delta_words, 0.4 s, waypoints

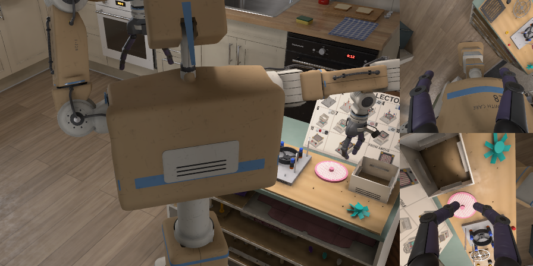R 530 995 1312, 0 100 0, -80 0 -60, 25, tips 0 -21 146, 0 21 147. L -173 589 1247, 0 100 0, 97 0 23, 126, tips 0 75 146, 0 -74 147. Base. Camera 1148, -1 56 83, 100 2 0

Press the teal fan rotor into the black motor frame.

R right 1 near 1 tipaway 0 open 1i500499500 L right 1 near 1 tipaway 0 B473480500
